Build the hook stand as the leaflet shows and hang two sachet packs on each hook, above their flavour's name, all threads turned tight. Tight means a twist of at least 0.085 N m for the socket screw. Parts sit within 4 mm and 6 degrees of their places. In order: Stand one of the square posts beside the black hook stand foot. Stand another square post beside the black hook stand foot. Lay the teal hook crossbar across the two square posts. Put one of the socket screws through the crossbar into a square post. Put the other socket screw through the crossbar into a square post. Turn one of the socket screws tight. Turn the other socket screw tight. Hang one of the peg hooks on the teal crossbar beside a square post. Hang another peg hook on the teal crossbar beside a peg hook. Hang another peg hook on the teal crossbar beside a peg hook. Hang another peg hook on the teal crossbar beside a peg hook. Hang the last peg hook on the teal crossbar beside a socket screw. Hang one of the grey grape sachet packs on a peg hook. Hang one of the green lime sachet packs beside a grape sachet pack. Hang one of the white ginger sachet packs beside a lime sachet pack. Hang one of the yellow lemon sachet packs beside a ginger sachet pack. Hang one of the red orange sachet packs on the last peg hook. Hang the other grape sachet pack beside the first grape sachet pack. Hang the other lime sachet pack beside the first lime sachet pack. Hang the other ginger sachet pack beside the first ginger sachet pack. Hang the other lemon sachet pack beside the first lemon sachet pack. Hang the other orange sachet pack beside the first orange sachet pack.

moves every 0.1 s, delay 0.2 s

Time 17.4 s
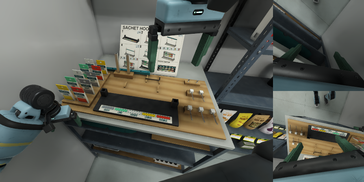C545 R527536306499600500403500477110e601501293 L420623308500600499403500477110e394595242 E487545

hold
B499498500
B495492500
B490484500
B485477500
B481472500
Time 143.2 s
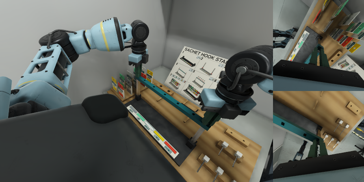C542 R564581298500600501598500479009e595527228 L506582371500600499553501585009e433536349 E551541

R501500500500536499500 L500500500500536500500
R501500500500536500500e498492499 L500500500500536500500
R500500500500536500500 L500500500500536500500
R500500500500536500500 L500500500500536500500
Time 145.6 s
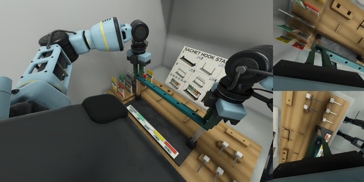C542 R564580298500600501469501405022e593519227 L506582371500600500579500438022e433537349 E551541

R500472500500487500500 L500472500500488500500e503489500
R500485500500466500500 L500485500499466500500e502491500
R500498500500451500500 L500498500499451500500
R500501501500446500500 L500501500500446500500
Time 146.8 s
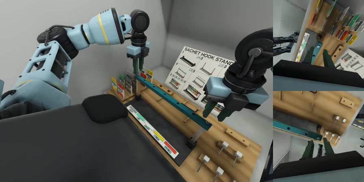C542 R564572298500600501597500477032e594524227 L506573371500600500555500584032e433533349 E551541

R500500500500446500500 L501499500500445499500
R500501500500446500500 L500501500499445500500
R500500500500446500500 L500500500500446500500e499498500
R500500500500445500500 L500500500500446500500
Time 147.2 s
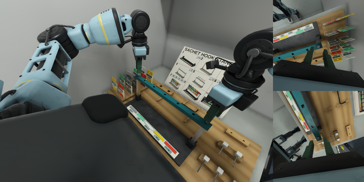C542 R564572298500600501583500555032e595527228 L506573371500600500476500597032e434533349 E551541

R500500500500446500500 L500500500500458499500
R500500500499446500500 L499501500500479500500
R500500500499446500500
R500500500500445500500
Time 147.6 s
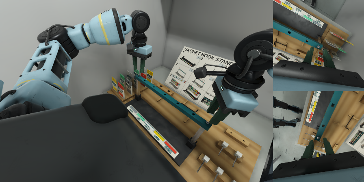C542 R564572298500600501517499599032e595530229 L506574371500600500417500556032e434533349 E551541

R500500500500445500500
R500500500500446500500
R504498491500458500500
R513495474500479500500
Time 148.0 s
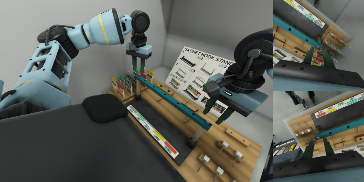C542 R564572298500600501440500580032e595532229 L506574371499600500414499552032e434533349 E551541

R520493461e527493466
R522492456e527484459 L501499499e500497500
R521492457e523485459
R520491458
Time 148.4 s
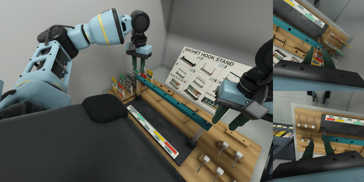C542 R569570289500600501414500551032e602531220 L506574371500600500414500552032e434533349 E551541

R521492458
R521492458
R521492458
R521492458
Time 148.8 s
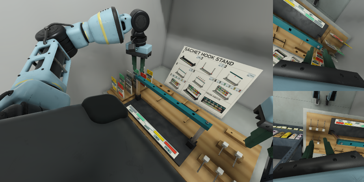C542 R577566270500600501414500551032e612527202 L506573371500600500414500552032e433531349 E551541

R521492458e507492454
R520492458e503487452
R516493467e501493463
R508497484
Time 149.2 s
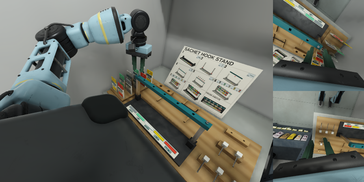C542 R586563252500600501414500551032e617526183 L506573371500600500414500552032e433532349 E551541

hold
hold
hold
hold
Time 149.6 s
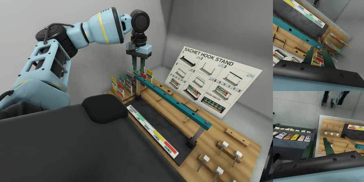C542 R591562244500600501414500551032e617525173 L506573371499600500414500552032e433532349 E551541

hold
L500499499
hold
hold
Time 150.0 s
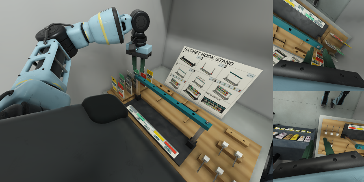C542 R591562244500600501414500551032e617525173 L506573371499600500414500552032e433532349 E551541

hold
B499498498
B497492493
B495484487
B493477481
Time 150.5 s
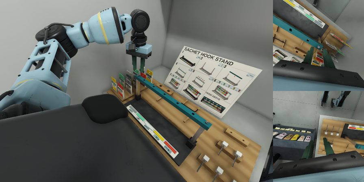C542 R591562244501600501414500551032e617525173 L506573370500600500414500552032e433531348 E551541

B490472476
B489469474
R499500499 B489470474
B490472476
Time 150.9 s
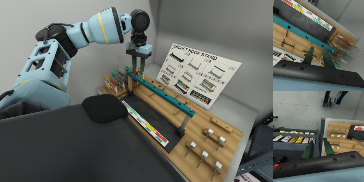C542 R591562244500600501414500551032e617525176 L506573370499600500414500552032e431531350 E551541

B492477480
B495484486
B497492492
hold
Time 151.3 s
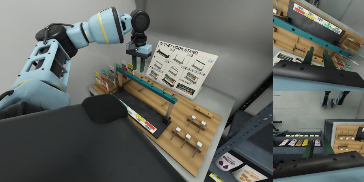C541 R591562244500600501414500551032e617525175 L506573371499600500414499552032e432532350 E551541

hold
hold
hold
hold
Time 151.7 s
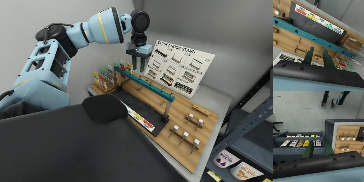C542 R591562244501600501414500551032e617525173 L506573370499600500414500552032e434531348 E551541

hold
hold
L502500497
L514500481
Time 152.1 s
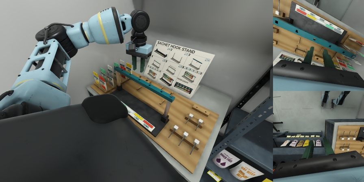C542 R591562244500600501414500551032e617525173 L506573370499600500414500552032e433532349 E551541

L527500465
L533500457
L533500455e528488503
L533500455e530487502
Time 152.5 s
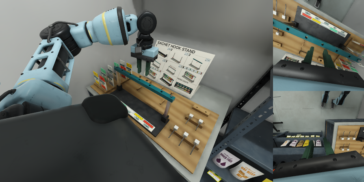C542 R591562244501600501414500551032e617525173 L513573360499600500414499552032e437530349 E551541

L533500456e532487501
L532501456e535486499
L533499457
L533500456
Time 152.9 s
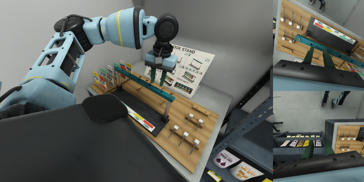C542 R591562244500600501414500551032e617525173 L528573341499600500414499552032e450525351 E551541

L533501456
L532504456501501499500e542490491
L530510458502502497500e540491489
L526521462505505495500
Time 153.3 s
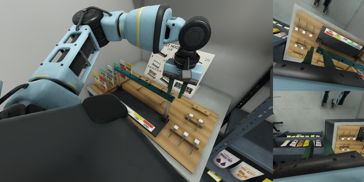C542 R591562244501600501414500551032e617525173 L542573322499600501414499552032e468520349 E551541

L522533466508507493500
L516541473511508491500
L512545480512509490500
L510548487511509490500e523513494
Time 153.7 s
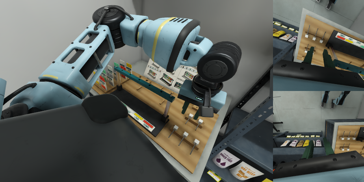C542 R591562244500600501414500551032e617525173 L553584306507599510419500558032e485518344 E551541

L510550493510508491500
L510550505506505495500
L509547514502502498500
L506529513
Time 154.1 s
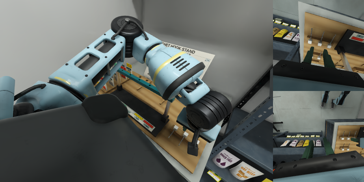C542 R591562244501600501414500551032e617525173 L558605301522595524426500568032e496525341 E551541

hold
hold
hold
hold
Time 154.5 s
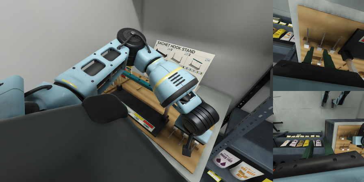C542 R591562244501600501414500551032e617525173 L560615305523594524427500568032e498533342 E551541

hold
L500501501
L500501501
hold
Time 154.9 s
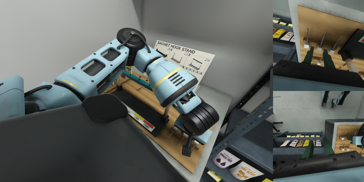C542 R591562244500600501414500551032e617525173 L560615305523594524427500568032e498533342 E551541

L500500501
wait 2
L502507505
L504515510e500506501
L504517510
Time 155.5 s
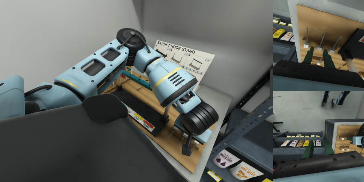C542 R591562244500600501414500551032e617525173 L560616306523594525427500568032e497533342 E551541

L504513507
L503508503
L502504502
hold
